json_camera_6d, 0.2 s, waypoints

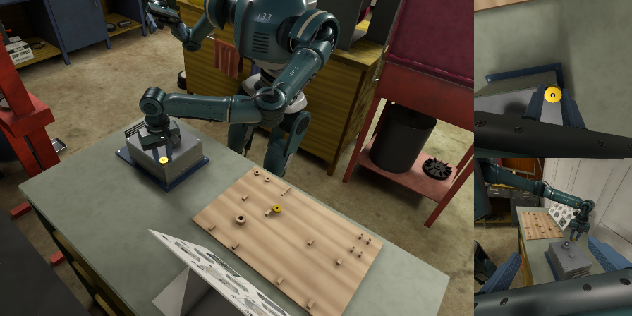R -236 -444 1122, 40 79 -45, -76 2 -65, 110. L -225 5 976, -3 73 68, -89 29 -35, 26. Base. Camera 800, 3 -73 -69
{"right": {"position": [-0.236, -0.444, 1.122], "rotation": [0.506, -0.607, -0.613, -0.762, 0.018, -0.647], "gripper": 0.110}, "left": {"position": [-0.225, 0.005, 0.976], "rotation": [0.455, 0.620, -0.639, -0.890, 0.290, -0.352], "gripper": 0.026}, "base": [0.000, 0.000, 0.000]}

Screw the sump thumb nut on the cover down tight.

{"right": {"position": [-0.236, -0.444, 1.122], "rotation": [0.506, -0.607, -0.613, -0.762, 0.018, -0.647], "gripper": 0.110}, "left": {"position": [-0.225, 0.005, 0.976], "rotation": [-0.004, 0.685, -0.728, -0.999, -0.027, -0.021], "gripper": 0.023}, "base": [0.000, 0.000, 0.000]}
